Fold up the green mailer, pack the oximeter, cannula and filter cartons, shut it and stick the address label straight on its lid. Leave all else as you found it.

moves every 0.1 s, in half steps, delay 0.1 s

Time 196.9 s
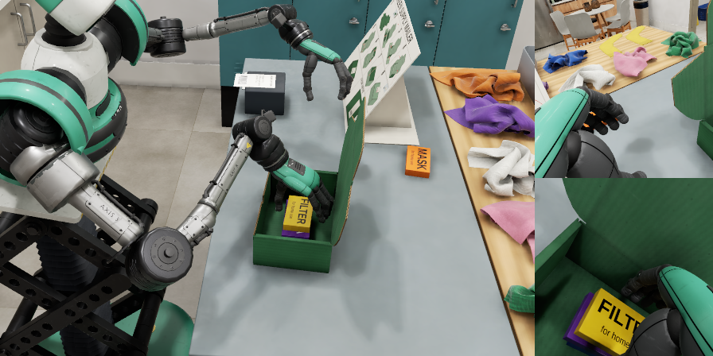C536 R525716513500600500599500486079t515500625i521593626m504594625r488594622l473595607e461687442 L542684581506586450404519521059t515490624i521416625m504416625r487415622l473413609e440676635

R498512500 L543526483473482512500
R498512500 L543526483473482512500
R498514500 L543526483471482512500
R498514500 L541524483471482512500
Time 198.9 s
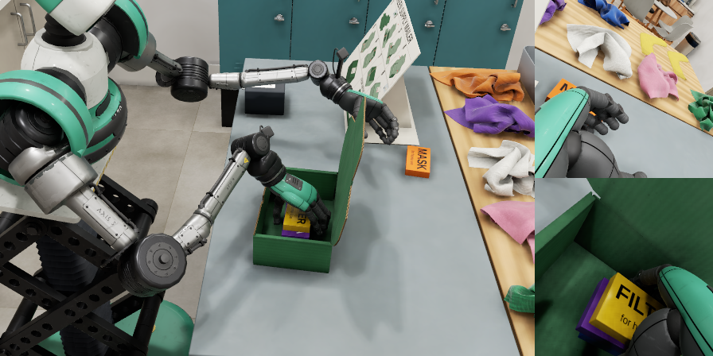C536 R524725513501600500599499486079t515500624i521593626m504594625r488594622l473595607e458690442 L572701567517538409404485476060t515491624i521415625m504416625r487415622l473413609e456691610

R498516500
R498518500
R498520500t501501500
hold
Rm500501501
hold
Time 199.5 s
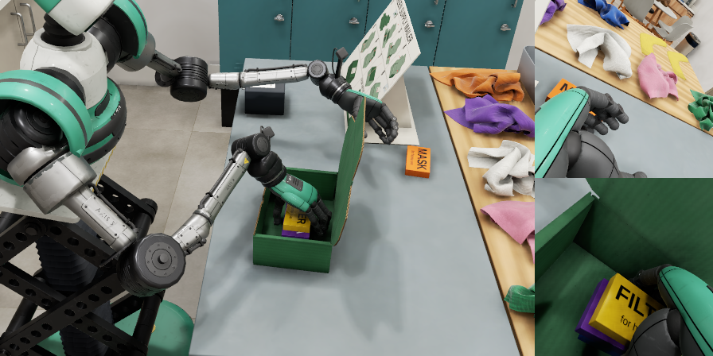C536 R525725513501600500599499486079t514499624i521593626m504593624r488594622l473595607e458690442 L572701567517538409404485476060t515491624i521415625m504416625r487415622l473413609e456691610

hold
Rt501502501m501502502 L494504476500496500500
Rt502502501 L484508449498492500500
Rt502503501 L477510436498490500500
L477510438498488500500
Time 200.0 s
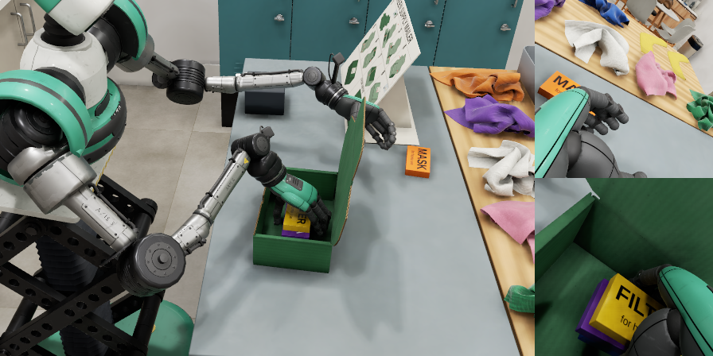C536 R525725513501600500599499486079t514499625i521593626m504593625r488594622l473595607e458690442 L569702560521537410405485472060t515491624i521415625m504416625r487415622l473413609e454693610

R498522500 L478510446498490498500
L475506458498492496500
Rm501503501 L468500478499494492500
Rt502503500 L462496497499496490500
